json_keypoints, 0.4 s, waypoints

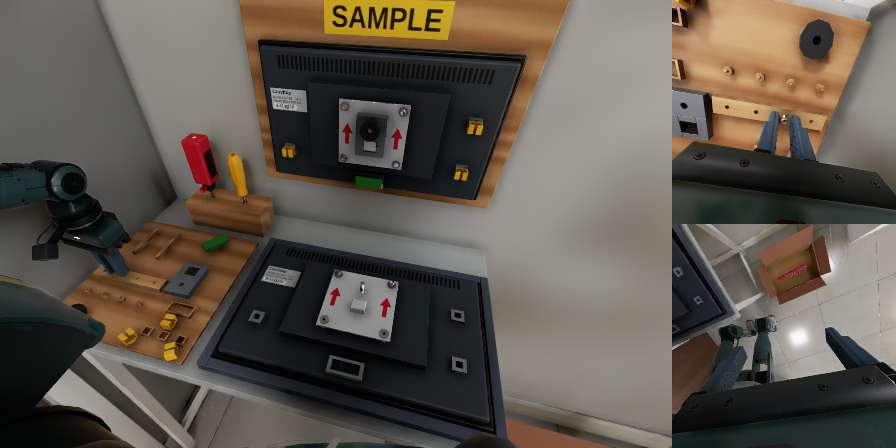R 305 -325 317, 0 0 -100, 0 -100 0, 110. L 313 610 41, 0 -1 -100, -12 99 -1, 17. Base. Head 24 41. Camera 106 34 530, 69 31 -66, 41 -91 0
{"right": {"points": [305.2, -324.4, 437.0, 304.9, -259.9, 316.6, 304.8, -389.9, 317.3]}, "left": {"points": [312.9, 611.1, 160.6, 310.8, 628.5, 40.5, 315.1, 592.0, 40.7]}, "base": [0.0, 0.0, 0.000], "head": [0.419, 0.720]}

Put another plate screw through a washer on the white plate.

{"right": {"points": [305.4, -324.1, 436.9, 305.1, -259.7, 316.6, 305.0, -389.7, 317.2]}, "left": {"points": [312.9, 611.1, 160.6, 311.4, 624.0, 40.5, 314.6, 596.5, 40.7]}}
